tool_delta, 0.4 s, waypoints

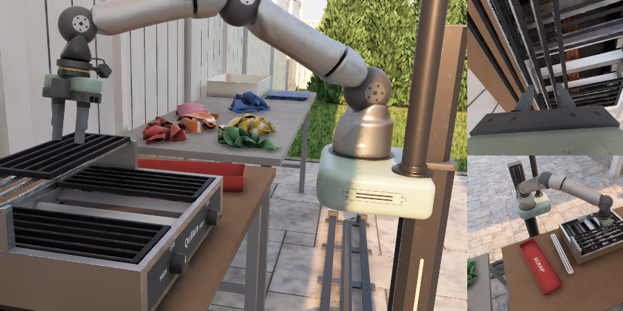R -331 227 974, -9 98 -17, 92 2 -38, 46. Camera 441, 1 26 97, 100 -3 0

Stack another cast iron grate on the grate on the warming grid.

R454569511512496547500
